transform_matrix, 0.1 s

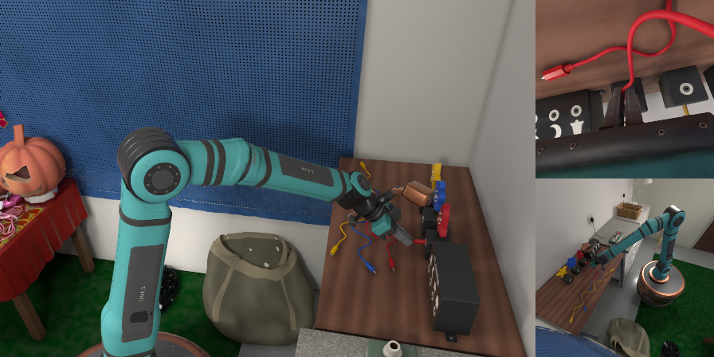R 849 88 41, 67 -31 -68, 43 90 1, 4. Base. Camera 287 -708 873, 17 81 -56, 97 -23 -3
matrix: -0.611 0.425 0.668 0.849 0.292 0.905 -0.309 0.088 -0.736 0.006 -0.677 0.041; gripper: 0.004
base: 0.000 0.000 0.000

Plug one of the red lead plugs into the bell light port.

matrix: -0.610 0.433 0.664 0.850 0.298 0.901 -0.314 0.086 -0.735 0.006 -0.678 0.041; gripper: 0.026
base: 0.000 0.000 0.001
